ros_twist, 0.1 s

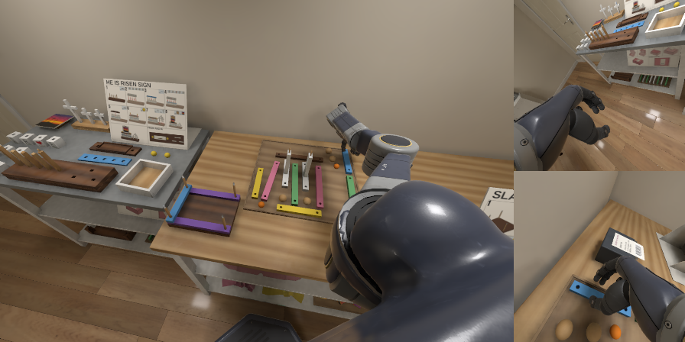R 415 -771 58, 20 -19 -96, -71 -70 -1, 29, tips 15 24 124, 24 68 125, 7 69 126, -10 40 66, -21 40 59. L 385 409 221, 0 0 -100, -99 -17 0, 32, tips 15 -23 124, 23 -70 125, 7 -70 125, -10 -40 66, -22 -39 59. Base. Head -34 46. Camera 99 -46 620, 57 -39 -72, -56 -83 0

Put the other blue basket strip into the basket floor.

right_twist: {linear: {x: -0.001, y: 0.006, z: 0.000}, angular: {x: 0.00, y: 0.00, z: 0.00}}
right_gripper: {position: 0.030}
right_thumb: {thumb_x: 0.000, thumb_y: 0.000, thumb_z: 0.000}
right_index: {index_x: 0.000, index_y: 0.000, index_z: 0.000}
right_middle: {middle_x: 0.000, middle_y: 0.000, middle_z: 0.000}
right_ring: {ring_x: 0.000, ring_y: 0.000, ring_z: 0.000}
right_little: {little_x: 0.000, little_y: 0.000, little_z: 0.000}
left_twist: {linear: {x: 0.000, y: 0.000, z: 0.000}, angular: {x: 0.00, y: 0.00, z: 0.00}}
left_gripper: {position: 0.032}
left_thumb: {thumb_x: 0.000, thumb_y: 0.000, thumb_z: 0.000}
left_index: {index_x: 0.000, index_y: 0.000, index_z: 0.000}
left_middle: {middle_x: 0.000, middle_y: 0.000, middle_z: 0.000}
left_ring: {ring_x: 0.000, ring_y: 0.000, ring_z: 0.000}
left_little: {little_x: 0.000, little_y: 0.000, little_z: 0.000}
cmd_vel: {linear: {x: 0.000, y: 0.000}, angular: {z: 0.00}}
head: {pan: 0.00, tilt: 0.00}
